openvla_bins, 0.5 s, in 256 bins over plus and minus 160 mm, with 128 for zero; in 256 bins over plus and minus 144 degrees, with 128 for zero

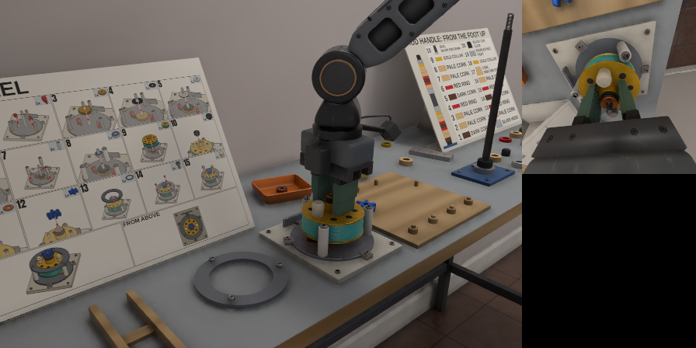R 109 40 701, 1 93 36, 63 28 -73, 29. Base. Camera 1119, -1 -93 -36

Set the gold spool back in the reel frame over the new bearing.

128 129 128 128 128 128 116 128 128 128
